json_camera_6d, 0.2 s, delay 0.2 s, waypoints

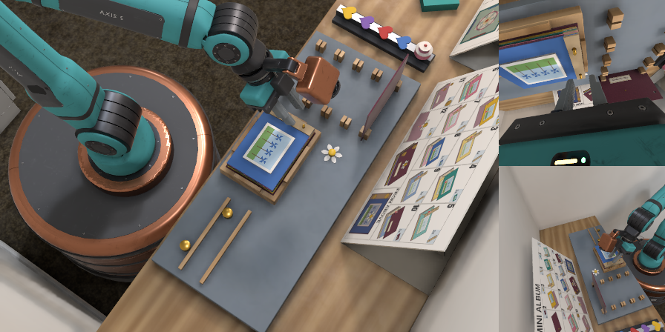R 85 -106 1144, 52 52 67, 49 -83 27, 28. Base. Camera 1140, -5 -37 -93
{"arm": {"position": [0.085, -0.106, 1.144], "rotation": [-0.701, -0.190, 0.687, 0.488, -0.830, 0.269], "gripper": 0.028}, "base": [0.000, 0.000, 0.000]}

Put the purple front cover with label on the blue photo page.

{"arm": {"position": [0.115, -0.094, 1.126], "rotation": [-0.688, 0.030, 0.725, 0.204, -0.951, 0.233], "gripper": 0.028}, "base": [0.000, 0.000, 0.000]}
